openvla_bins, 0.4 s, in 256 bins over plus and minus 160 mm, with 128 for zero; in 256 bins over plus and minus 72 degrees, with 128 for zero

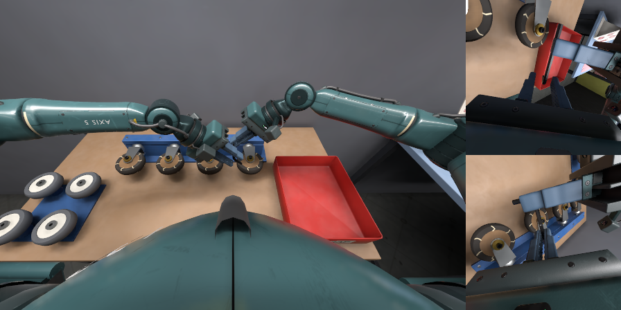R 8 -42 474, -71 45 54, -71 -45 -54, 6. L 4 11 441, 71 44 55, 70 -46 -54, 30. Base. Head 0 50. Camera 549, 0 -64 -77

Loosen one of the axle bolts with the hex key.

128 128 128 128 128 128 1 128 128 128 128 128 128 0 128 128 128 128 128
